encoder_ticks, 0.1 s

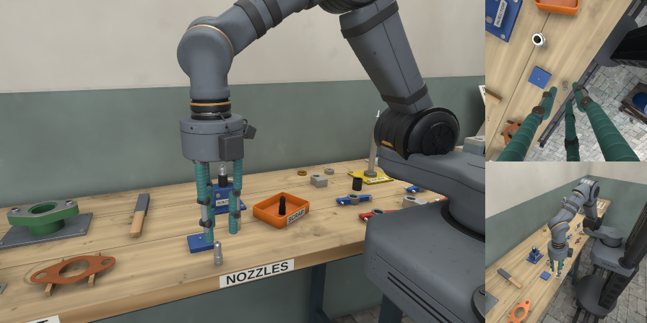R joints -7 -73 25 99 -18 66 -101, 279 377 80, 0 0 -100, -30 -95 1, 40. Torso joints 654. Base. Camera -161 481 354, 90 -31 -32, -33 -94 -2
1971,1217,2331,3175,1846,2800,900,40,654,0,0,2048

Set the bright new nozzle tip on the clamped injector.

1975,1214,2350,3181,1855,2771,908,29,654,0,0,2048
